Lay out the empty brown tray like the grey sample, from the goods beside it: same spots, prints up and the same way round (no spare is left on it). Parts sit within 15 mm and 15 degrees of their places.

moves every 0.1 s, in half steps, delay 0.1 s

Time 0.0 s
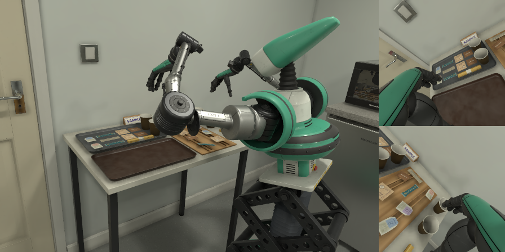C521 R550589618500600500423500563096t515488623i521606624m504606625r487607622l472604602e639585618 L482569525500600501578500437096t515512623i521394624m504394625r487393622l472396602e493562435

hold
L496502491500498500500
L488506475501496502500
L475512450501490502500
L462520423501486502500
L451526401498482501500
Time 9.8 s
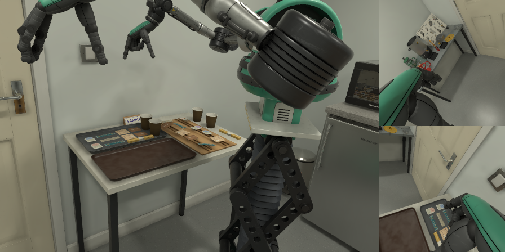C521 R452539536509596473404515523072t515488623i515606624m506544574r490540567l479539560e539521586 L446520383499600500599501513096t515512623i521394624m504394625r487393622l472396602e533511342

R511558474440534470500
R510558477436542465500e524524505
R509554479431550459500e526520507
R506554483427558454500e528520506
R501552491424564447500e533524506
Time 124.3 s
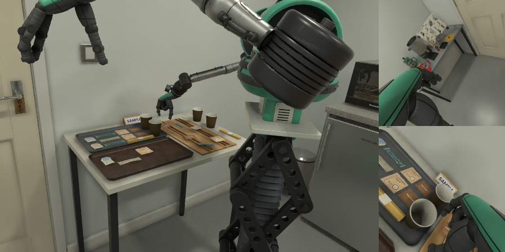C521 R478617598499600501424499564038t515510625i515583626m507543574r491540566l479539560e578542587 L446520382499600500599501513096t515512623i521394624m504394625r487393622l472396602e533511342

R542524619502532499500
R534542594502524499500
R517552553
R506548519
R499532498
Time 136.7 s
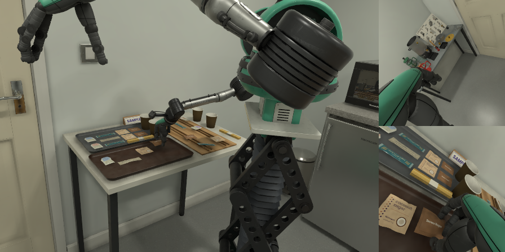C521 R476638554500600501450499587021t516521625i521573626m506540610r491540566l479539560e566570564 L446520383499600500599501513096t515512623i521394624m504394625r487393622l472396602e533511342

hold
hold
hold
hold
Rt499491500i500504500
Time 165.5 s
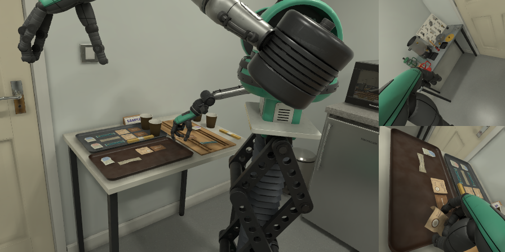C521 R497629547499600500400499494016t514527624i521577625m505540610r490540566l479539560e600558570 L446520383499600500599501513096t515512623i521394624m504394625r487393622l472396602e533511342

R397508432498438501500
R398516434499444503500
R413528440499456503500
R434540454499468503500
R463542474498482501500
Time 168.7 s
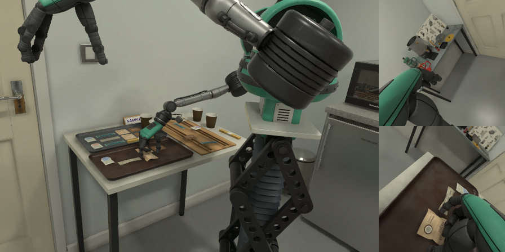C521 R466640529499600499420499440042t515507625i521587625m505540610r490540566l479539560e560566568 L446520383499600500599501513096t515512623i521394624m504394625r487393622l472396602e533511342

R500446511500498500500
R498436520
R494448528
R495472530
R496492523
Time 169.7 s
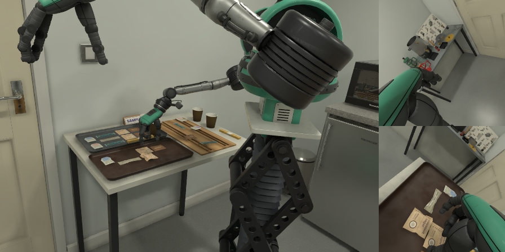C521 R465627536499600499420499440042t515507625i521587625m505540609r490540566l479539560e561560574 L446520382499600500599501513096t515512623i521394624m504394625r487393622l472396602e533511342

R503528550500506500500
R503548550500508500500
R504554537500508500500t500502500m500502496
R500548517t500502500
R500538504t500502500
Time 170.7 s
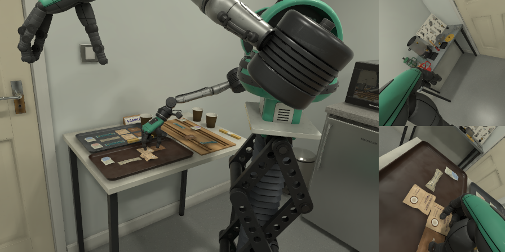C521 R466641546499600500417499444032t515513625i516576625m506544573r490541565l478539559e562562572 L446520383499600500599501513096t515512623i521394624m504394625r487393622l472396602e533511342

hold
hold
hold
Rt499500500
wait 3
R497502503500498500500
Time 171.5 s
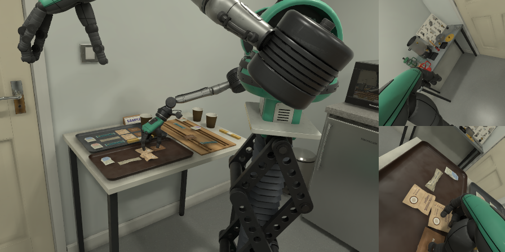C521 R466641546499600500417499444035t515512624i515581625m506544574r490540566l478540560e562562572 L446520382499600500599501513096t515512623i521394624m504394625r487393622l472396602e533511342

R493502505500496500500
R490502508500494500500
R490502508500494500500t498500500
R490502508500494500500
R490502508501494502500t497501499
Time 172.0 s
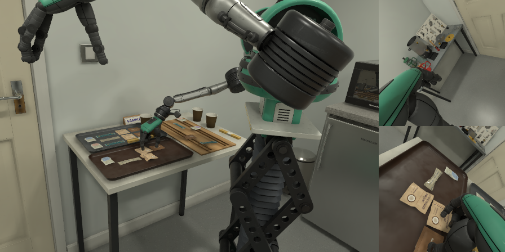C521 R464641547500600500419500442036t516512624i515581625m506544574r490540566l478540560e560563571 L446520382499600500599501513096t515512623i521394624m504394625r487393622l472396602e533511342

hold
hold
Rt497501500
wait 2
Rt498501501
hold
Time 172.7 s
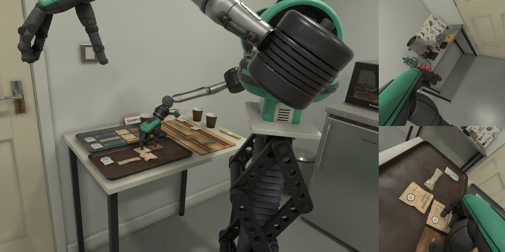C521 R463641548499600500420499440035t514512624i515581625m506544574r490540566l478540560e558563571 L446520382499600500599501513096t515512623i521394624m504394625r487393622l472396602e533511342

hold
Rt499501500
hold
R500502500t501501500
Rt501499500i500502500
R500498500t501497500i500503500
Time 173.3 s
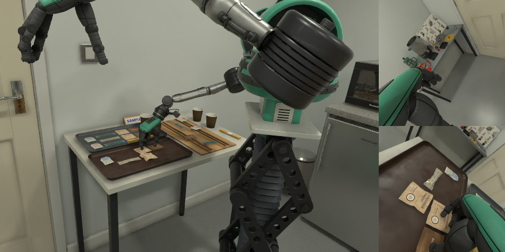C521 R463641548499600500420500440035t513512625i515581625m506544574r490540566l478540560e558563571 L446520382499600500599501513096t515512623i521394624m504394625r487393622l472396602e533511342

R500494500498500501500
R501482502498498501500t501497500
R503466503500496500500t501499500
R517456515500482500500
R537454528500464500500
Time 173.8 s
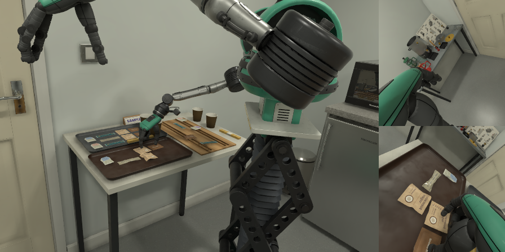C521 R463637549499600500421499439039t515509625i515583625m506544574r490540566l478540560e559561572 L446520383499600500599501513096t515512623i521394624m504394625r487393622l472396602e533511342

R555462545500446500500
R565472554500432500500
R568482556497422499500
R566488557497418499500
R566492555500416500500
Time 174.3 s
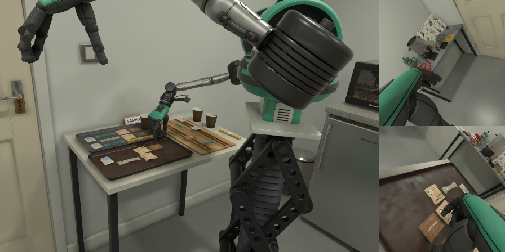C521 R476629559499600500458499409039t515509625i515584625m506544574r490540566l478540560e562554579 L446520383499600500599501513096t515512623i521394624m504394625r487393622l472396602e533511342

R567496555500416500500
R568498556499418498500
R569498558499420498500
R569500558501426497500
R567502555501436497500
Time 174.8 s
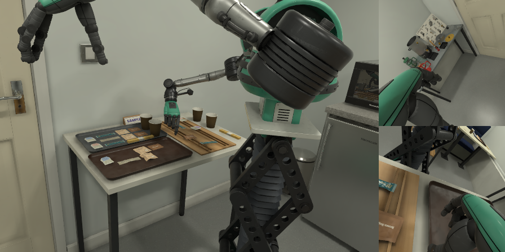C521 R493628573499600499527499404039t515509625i515584625m506544574r490540566l478540560e558551581 L446520383499600500599501513096t515512623i521394624m504394625r487393622l472396602e533511342

R555504545501452497500
R541508533500470500500
R523508519500484500500
hold
hold
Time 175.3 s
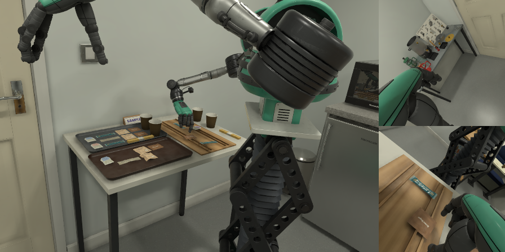C521 R505629583500600499560499420039t515509625i515584625m506544574r490540566l478540560e559548583 L446520383499600500599501513096t515512623i521394624m504394625r487393622l472396602e533511342

R500500500
hold
Ri505503500m500497501
Rm500499503
Rm500499504
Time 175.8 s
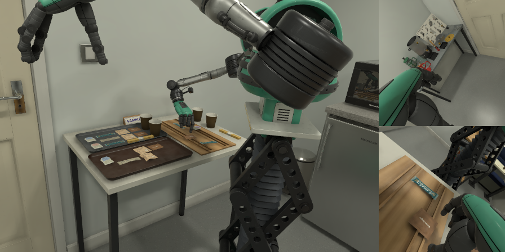C521 R505629583500600499560499420039t515509625i517584625m506543575r490540566l478540560e559548583 L446520383499600500599501513096t515512623i521394624m504394625r487393622l472396602e533511342

Ri502501500m500499504
Rm500499503
Rm500499503
Rm500499503
Rm500499503
Rm499499503
Rm499499503
Rm500499503
Rm500499503
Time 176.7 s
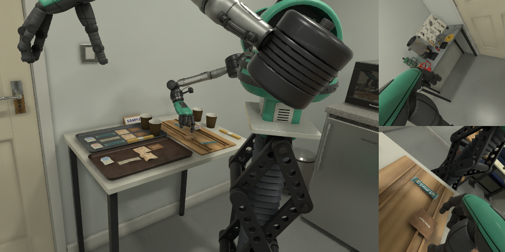C521 R505629583500600499560499420039t515509625i521587625m506540584r490540566l478540560e559548583 L446520383499600500599501513096t515512623i521394624m504394625r487393622l472396602e533511342

Rm500499503
Rm500499503
R509506496500502500500m500499503
R523514493500506500500m500500504
R527532493500510500500m500500504
R519546494500512500500m500500504
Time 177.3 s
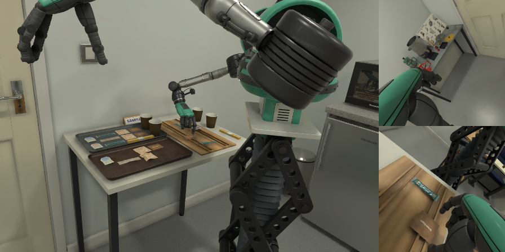C521 R507630582501600499559499419038t515509625i521587625m506538590r490540566l478540560e561548583 L446520383499600500599501513096t515512623i521394624m504394625r487393622l472396602e533511342

R507550497500510500500m500500503
R502540499m500500503
R500526500m500500503
Rm500500503
Rm500500503
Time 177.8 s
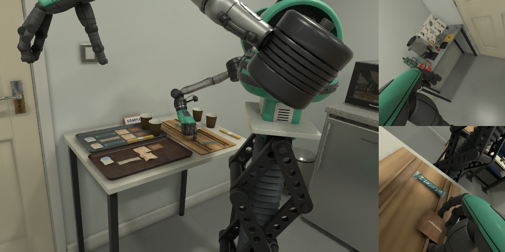C521 R509640582500600499553499415038t516510624i521587625m506538596r490540566l478540560e561552581 L446520382499600500599501513096t515512623i521394624m504394625r487393622l472396602e533511342

Rm500500503
R500506500m500500503
R500504500
R500500500m500500502
R502498499m500500502
Rm500500502
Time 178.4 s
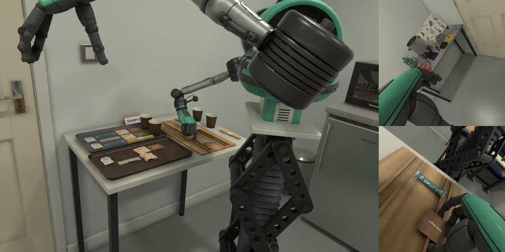C521 R509640582500600500554500416038t516510624i521587625m506538601r490540566l478540560e561552581 L446520382499600500599501513096t515512623i521394624m504394625r487393622l472396602e533511342

R500498500m500501502
R500498500m500501502
Rm500501502
Rm500500502
Rm500500502
Rm500500502
Rm500501502
R500498500m500501502
Rm500501502
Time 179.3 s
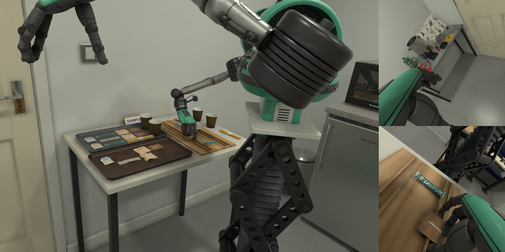C521 R509640582500600499554499416039t515509625i521587625m506539608r490540566l478540560e561552581 L446520383499600500599501513096t515512623i521394624m504394625r487393622l472396602e533511342

hold
hold
Rt501508500i500493500
Rt501511500
Rt501510500i500494500
Ri500495500
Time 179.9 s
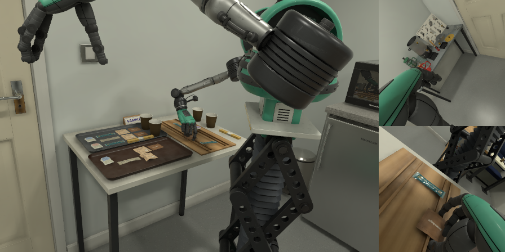C521 R509639582500600499554499416028t516517625i521581625m506540609r490540566l478540560e561552581 L446520383499600500599501513096t515512623i521394624m504394625r487393622l472396602e533511342

Ri500495500
Ri500495500
Ri500495500
hold
hold
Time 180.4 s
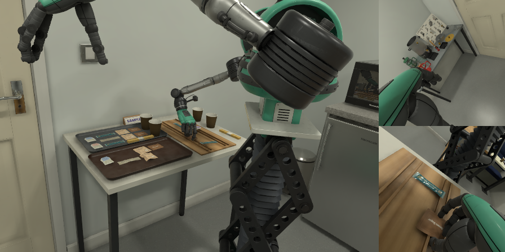C521 R509639582500600499554499416022t516520625i521574625m506540609r490540566l478540560e561552581 L446520383499600500599501513096t515512623i521394624m504394625r487393622l472396602e533511342

hold
hold
hold
R500498500
R500496500
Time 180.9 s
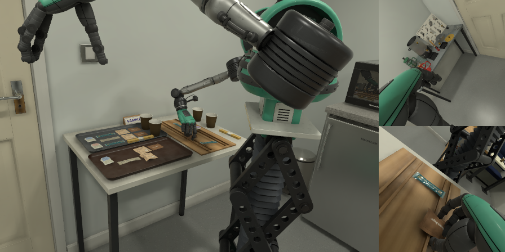C521 R509639582500600499554499416021t517521625i521573625m506540609r490540566l478540560e561552581 L446520383499600500599501513096t515512623i521394624m504394625r487393622l472396602e533511342

R500494500
R500492500
R500486500
R500480500
R503474501
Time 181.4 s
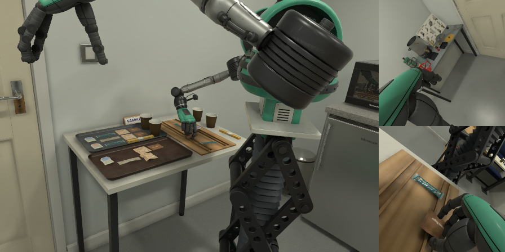C521 R509637581500600499554499416021t517521625i521573625m506540609r490540566l478540560e562551581 L446520383499600500599501513096t515512623i521394624m504394625r487393622l472396602e533511342

R502472499
R500468500
R500468500
R500478500
hold
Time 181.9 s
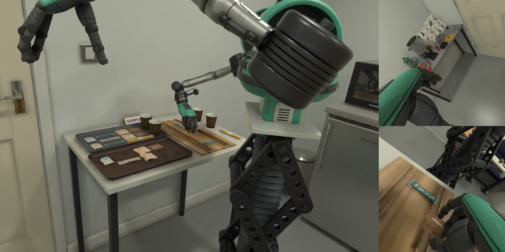C521 R509630582500600499554499416021t517521625i521573625m506540609r490540566l478540560e564547584 L446520383499600500599501513096t515512623i521394624m504394625r487393622l472396602e533511342

hold
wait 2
R490498485500498500500
R477496464500496500500
R457498436500494500500
R441498412500492500500e455526475
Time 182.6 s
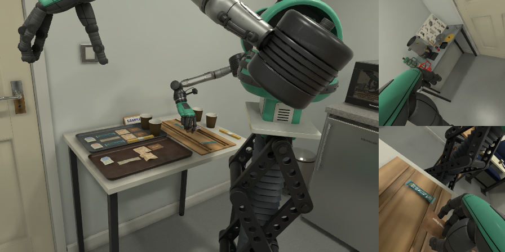C521 R508629580500600499554499416021t517521625i521573625m506540609r490540566l478540560e563547584 L446520383499600500599501513096t515512623i521394624m504394625r487393622l472396602e533511342

R426500392500488500500
R421502385500484500500
R420510382500484500500
R423516385500486500500
R436530405501488502500
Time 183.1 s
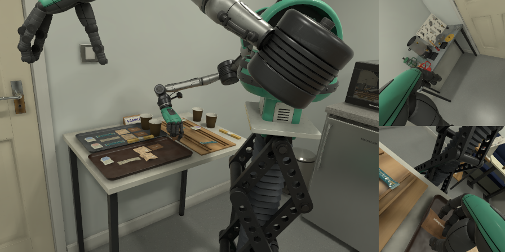C521 R490630553501600499563499423021t517521625i521573625m506540609r490540566l478540560e548556573 L446520383499600500599501513096t515512623i521394624m504394625r487393622l472396602e533511342

R454542430501492502500
R477546464
R490536487
R500522500
hold
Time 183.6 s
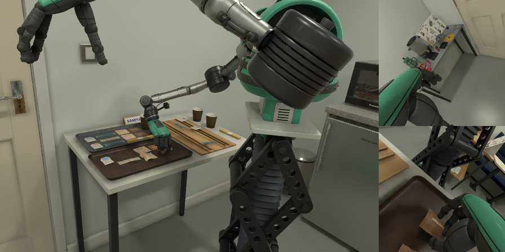C521 R480640537501600499568499426021t517521625i521573625m506540609r490540566l478540560e535561559 L446520382499600500599501513096t515512623i521394624m504394625r487393622l472396602e533511342

hold
hold
hold
hold
hold
hold
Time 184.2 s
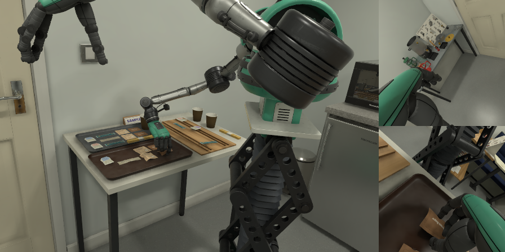C521 R480641537501600499568499426021t517521625i521573625m506540609r490540566l478540560e535561559 L446520382499600500599501513096t515512623i521394624m504394625r487393622l472396602e533511342

hold
hold
hold
hold
hold
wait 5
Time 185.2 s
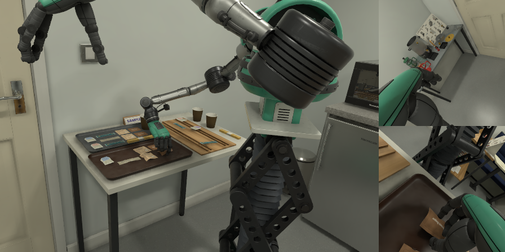C521 R480641537501600499568499426021t517521625i521573625m506540609r490540566l478540560e535561559 L446520383499600500599501513096t515512623i521394624m504394625r487393622l472396602e533511342

hold
hold
hold
hold
hold
hold
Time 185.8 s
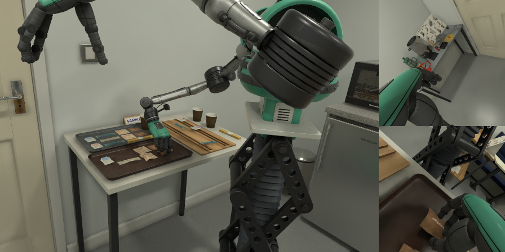C521 R480641537501600499568499426021t517521625i521573625m506540609r490540566l478540560e535561559 L446520383499600500599501513096t515512623i521394624m504394625r487393622l472396602e533511342

hold
hold
hold
hold
hold
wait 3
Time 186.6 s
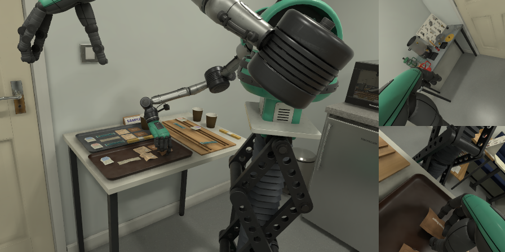C521 R480641537501600499568499426021t517521625i521573625m506540609r490540566l478540560e535561559 L446520383499600500599501513096t515512623i521394624m504394625r487393622l472396602e533511342

hold
hold
hold
hold
hold
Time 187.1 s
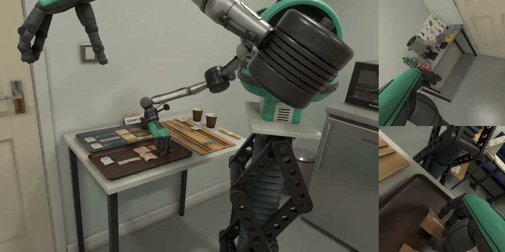C521 R480641537501600499568499426021t517521625i521573625m506540609r490540566l478540560e535561559 L446520383499600500599501513096t515512623i521394624m504394625r487393622l472396602e533511342

hold
hold
hold
Rt499491500i500505500
hold
Ri500505500
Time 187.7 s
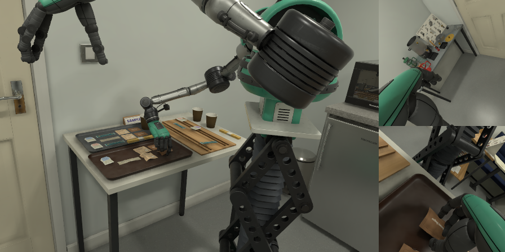C521 R480641537501600499568499426026t516517625i521575625m506540609r490540566l478540560e535561559 L446520383499600500599501513096t515512623i521394624m504394625r487393622l472396602e533511342

Ri500505500
hold
hold
hold
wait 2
R500496500t500504500i494498500m501497487
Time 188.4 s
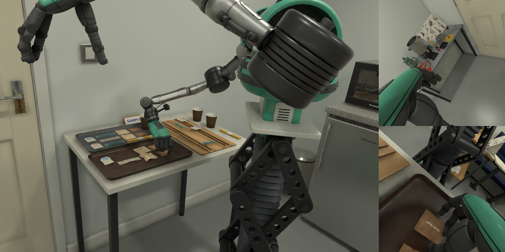C521 R480641537501600499568499426034t515512625i521581625m506540609r490540566l478540560e535561559 L446520383499600500599501513096t515512623i521394624m504394625r487393622l472396602e533511342

R500492500t500509500i494493500m501504465
R501476502t499512500i495489500
R509460505t500502500i499498500
R537448528500506500500t501511498i501489498m499501495r500500498l501500499
R572450551499512498500t500503500i500496500m500500499r501500500l501500500
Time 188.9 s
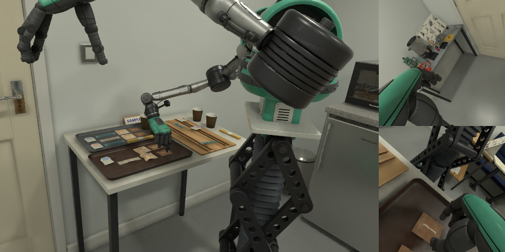C521 R480636538500600499568499426023t515521625i515573626m507544575r490540566l478540560e537560561 L446520382499600500599501513096t515512623i521394624m504394625r487393622l472396602e533511342

R603462573499518498500t500507499i500492499r500500499l501500499
R617478582499520498500t501515496i502484496m500500497r500501498l500500498e620450587
R624490588499524498500t500499500i500501500m500500501r500500501l500499500e619430581
R623496586497524499500r500500501
R617498582497522499500t499491502
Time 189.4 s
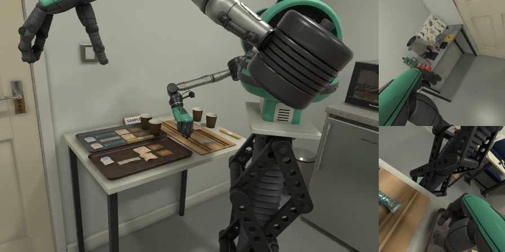C521 R507628557500600500554500416007t516531623i516563624m506543573r490540565l479539559e563551582 L446520383499600500599501513096t515512623i521394624m504394625r487393622l472396602e533511342

R605500574499518498500i499504501l500500501
R579504556499512498500
R552508537500506500500
R525508518
R509504507
